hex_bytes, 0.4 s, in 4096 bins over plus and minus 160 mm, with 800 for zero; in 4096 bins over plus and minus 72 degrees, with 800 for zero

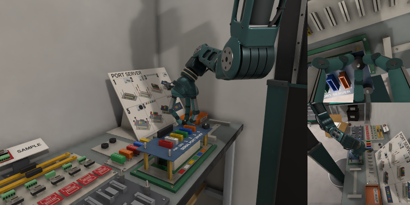R 110 230 702, 1 100 0, 99 -1 13, 21, tips 0 -19 151, 15 9 151, -17 10 151. Base. Camera 320, -1 22 98, 100 3 0

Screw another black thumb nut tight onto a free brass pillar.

80380980A8037FAD4DF3380079D82D89D85284C75985884F800800800
